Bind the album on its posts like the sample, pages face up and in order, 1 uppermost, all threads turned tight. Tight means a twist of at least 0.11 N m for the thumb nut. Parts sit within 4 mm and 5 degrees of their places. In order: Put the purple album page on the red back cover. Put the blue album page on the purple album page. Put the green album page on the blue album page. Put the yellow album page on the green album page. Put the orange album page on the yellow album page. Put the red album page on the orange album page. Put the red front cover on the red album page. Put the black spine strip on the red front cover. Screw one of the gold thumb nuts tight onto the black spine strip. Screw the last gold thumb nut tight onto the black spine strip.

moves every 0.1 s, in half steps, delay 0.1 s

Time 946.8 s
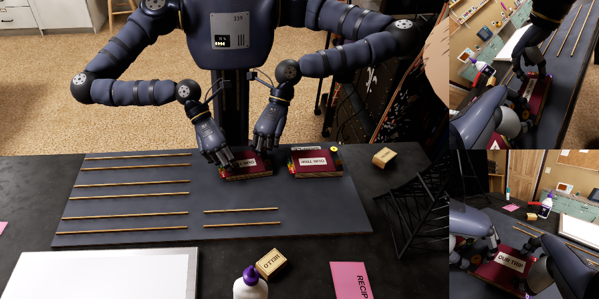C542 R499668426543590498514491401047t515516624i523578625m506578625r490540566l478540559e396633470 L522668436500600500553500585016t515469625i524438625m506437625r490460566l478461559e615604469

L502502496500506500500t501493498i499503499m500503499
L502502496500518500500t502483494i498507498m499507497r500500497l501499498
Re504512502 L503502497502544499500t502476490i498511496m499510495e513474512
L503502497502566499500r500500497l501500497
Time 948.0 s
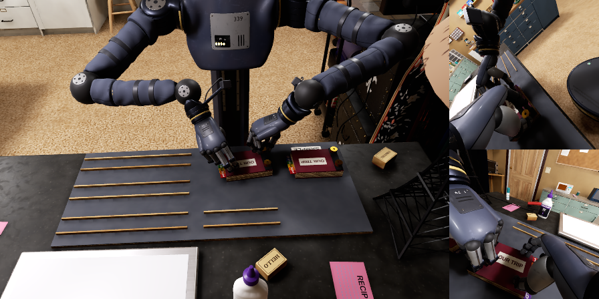C542 R499668426543590498514491401047t515516624i523578625m506578625r490540566l478540559e396633470 L523668436500600500597499474010t517465624i524439625m506440625r490459558l479459553e612609467

L499502498500604500500t497486495i498508497m500506497r500499499l500499498
L499500498500606500500t498487496e418508446
L499500498500608500500t498488496i498507498m500506498r499499499
L499500498499608498500t499487496r499499499e411484454
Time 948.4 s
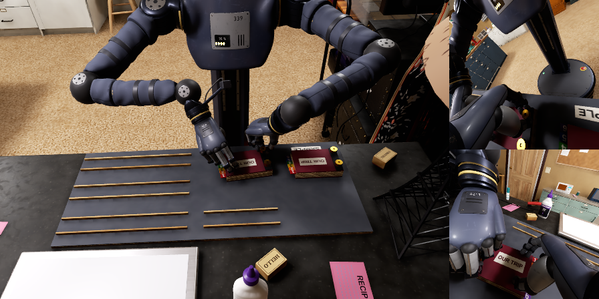C542 R499668426543590498514491401047t516516624i523578625m506578625r490540566l478540559e396633470 L523668436499600500549500413011t515466624i524440625m506440624r490458556l478458551e596612456

Rt494496500 L499502498499608498500i499506498m500505498r499498499
L499502498500608497500e420480471
L499500498500594497500t498488496m500504498r500499500e431468477
L499500498499566498500t498489496i499505498e453458485
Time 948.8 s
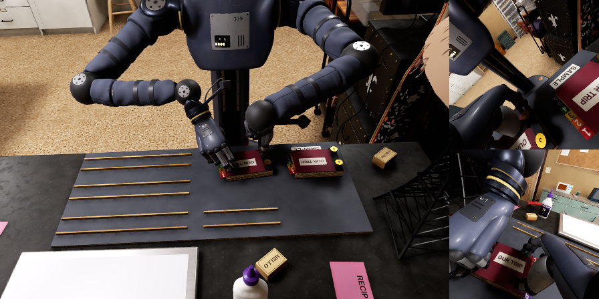C542 R499668426543590498514491401047t516516624i523578625m506578625r490540566l478540559e396633470 L522668436499600500474500403011t515466624i524440625m506440625r490457556l478458551e579607449

L502500499499538498500
Rt494497500 L502500499499516498500
Rt494497501 Lt499486496i499506498m500505498
Lt499484494i498507497m499507497
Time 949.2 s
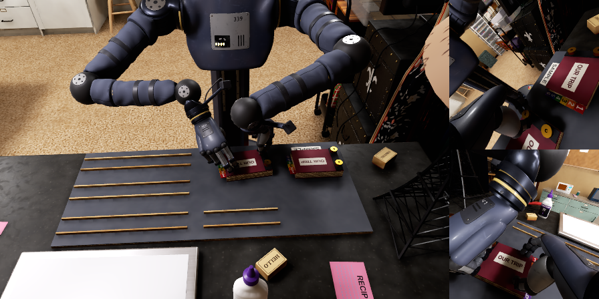C542 R499668426543590498514491401047t516516624i523578625m506578625r490540566l478540559e396633470 L522668436499600500458500409011t515466624i524440625m506440625r490457556l478458551e576604449

Li498508497
Lt500491497i499504499m500504498
L502500499500498500500t500499500i500501500m501500500e500494500
L500500500500476500500t500502500i500499500m501498500e511496501
L502500499500434500500t500503500i500497500m500497500
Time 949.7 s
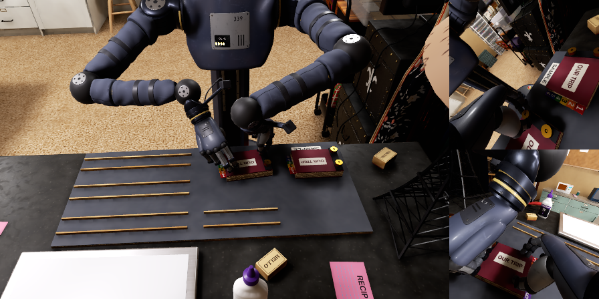C542 R499668426543590498514491401047t516516625i523578625m506578625r490540566l478540559e396633470 L522668436500600500461499408013t515467624i524439625m506439625r490457556l478458551e576603449

L503500497500402500500t500503500i500496500m500496500e564506517
L503500497500392500500m500497500
L503500497500392500500i500499500e587502534
Rt493496499 L502502499501392502500t500502500r500502503l500502504
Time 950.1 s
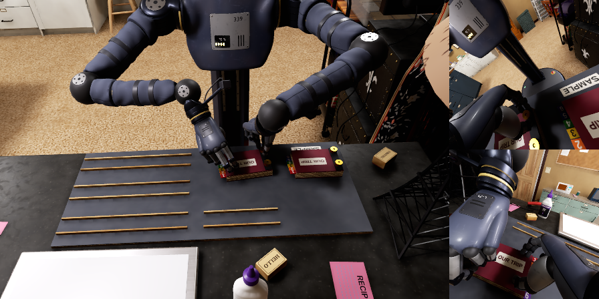C542 R499668426543590498514491401047t516516625i523578625m506578625r490540566l478540559e396633470 L523667436501600499541499409020t515470624i524435625m506435625r490457556l478458551e592604454

L502502499501390502500i500499500r500501503l500501503e590492547
L503502497498390501500r500502506l501502506
Re503512503 L503502497498396501500r500501504l501501503e572476551
L500502500498406501500l500500502e552462543
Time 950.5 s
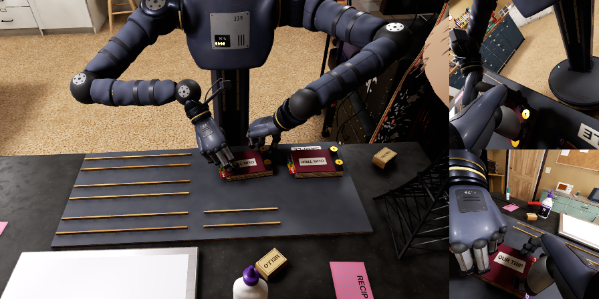C542 R499668426543590498514491401047t515516624i523578625m506578625r490540566l478540559e396633470 L523668436501600500591499458022t514472624i524435625m506435625r490459561l478460555e606603462

Rt494496501 L499500498500414500500r500500502l500500502e533444532
L499500498500426500500r500500502
L502502499500438500500r500500502
L502502499501444502500r500500502l501500502e502472509
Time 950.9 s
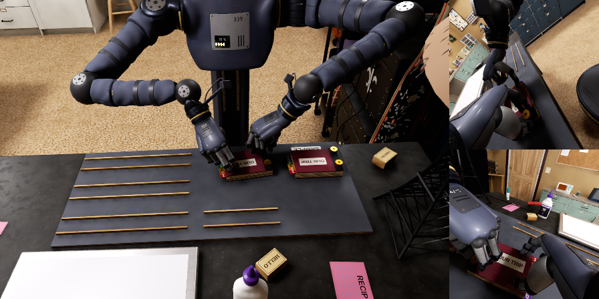C542 R499668426543590498514491401047t515516624i523578625m506578625r490540566l478540559e396633470 L523668436501600500598499518022t515472624i524434625m506435625r490459564l478461558e613592469

L500502500501446502500e509502508
L499502498500442500500e516538507
L499502498500436500500r500501501e513564502
L499500496500430500500e507572496
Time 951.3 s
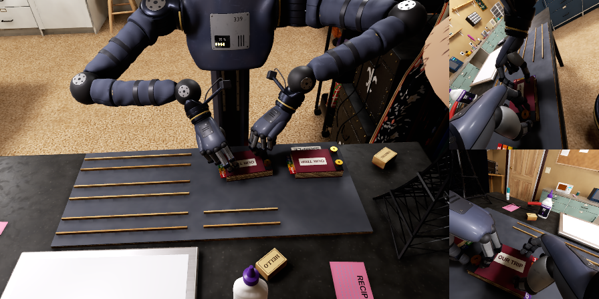C542 R499668426543590498514491401047t515516624i523578625m506578625r490540566l478540559e396633470 L523668437501600501578499562022t515472624i524434625m506435625r490459565l479461559e616596471

L500500494498440501500e495558491
L500502494498458501500
L499502496500478500500
hold
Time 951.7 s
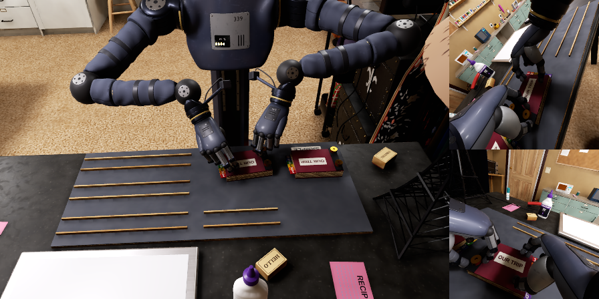C542 R499668426543590498514491401047t516516624i523578625m506578625r490540566l478540559e396633470 L523667436500600500553500585022t515472624i524434625m506435625r490460566l479461559e615604469

hold
L500504497500500500500t500496500i499504500m500504500
hold
L500502497500504500500t500496500i500504500
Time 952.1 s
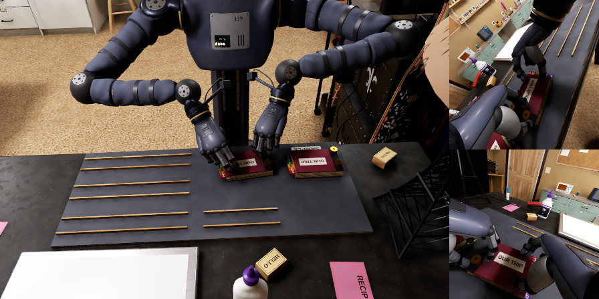C542 R499668426543590498514491401047t515516624i523578625m506578625r490540566l478540559e396633470 L523668436500600500553500585017t515469624i524437625m506438625r490460566l479461559e615604469

L500500497500514500500t501497499i500501500m500501500
Re501512504 L502502499502538499500t502484495i499506498m499506498r500499498l500500498e512478511
L502504499502562499500t504470487i498513495m499513494r500500497
L500502497501572502500t504466483i497517493m499516492r500500497l501500497
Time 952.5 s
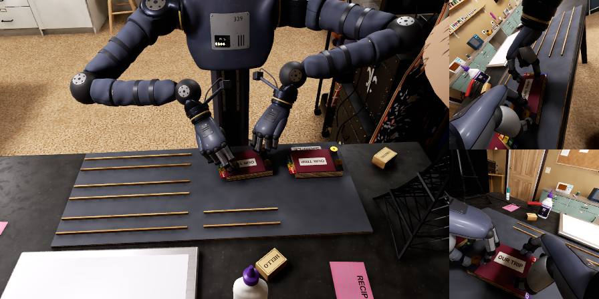C542 R499668426543590498514491401047t515516624i523578625m506578625r490540566l478540559e396633470 L523668436501600500574499567010t516465623i523439625m506440624r490460564l479460558e617601471

L502500496501570502500t503468484r500500497
L500500494500566500500t503469485r500500497l501499498
L499500496500564500500t502472487i498516494m500514493r500500497l500500498e488496489
Rt494495500 L499500496500568500500t502474488i498515494m500512494r500500497l500500498
